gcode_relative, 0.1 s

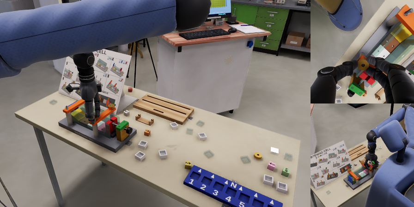R 504 -240 137, 1 0 -100, 83 55 1, 19, tips 0 -22 176, 15 20 177, -15 19 178. Base. Camera -103 -865 727, 75 40 -53, 48 -88 2

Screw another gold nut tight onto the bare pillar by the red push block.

G91 G1 X0.0 Y0.0 Z0.0 A0.1 B0.1 C-5.8 S3.9
